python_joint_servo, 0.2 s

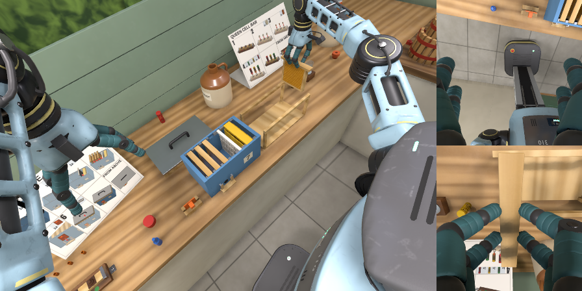R joints 116 58 -117 36 102 -98 -104, 494 -604 1126, 1 0 -100, 17 99 0, 16, tips 19 -15 131, 19 17 131, -19 16 131, -19 -16 131. L joints 145 15 -120 50 -42 115 -58, 478 160 1379, 0 0 -100, 0 -100 0, 112, tips 19 66 131, 19 -66 131, -19 -66 131, -19 66 131. Torso joints 750. Base. Camera 178 133 1673, 46 -36 -81, -75 -64 -15
right.servo_j([2.022, 1.007, -2.040, 0.628, 1.776, -1.706, -1.821])
right.gripper.move(0.016)
right.move_thumb(0.019, -0.015, 0.131)
right.move_index(0.019, 0.017, 0.131)
right.move_middle(-0.019, 0.016, 0.131)
right.move_ring(-0.019, -0.016, 0.131)
left.servo_j([2.528, 0.269, -2.093, 0.878, -0.737, 2.011, -1.019])
left.gripper.move(0.112)
left.move_thumb(0.019, 0.066, 0.131)
left.move_index(0.019, -0.066, 0.131)
left.move_middle(-0.019, -0.066, 0.131)
left.move_ring(-0.019, 0.066, 0.131)
torso.move(0.750)
base.move(0.000, 0.000, 0.000)

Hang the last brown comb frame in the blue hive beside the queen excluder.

right.servo_j([2.155, 1.038, -2.077, 0.899, 1.787, -1.751, -1.594])
right.gripper.move(0.002)
right.move_thumb(0.019, -0.003, 0.126)
right.move_index(0.019, -0.003, 0.122)
right.move_middle(-0.019, -0.004, 0.122)
right.move_ring(-0.019, 0.003, 0.122)
left.servo_j([2.529, 0.271, -2.093, 0.883, -0.736, 2.009, -1.017])
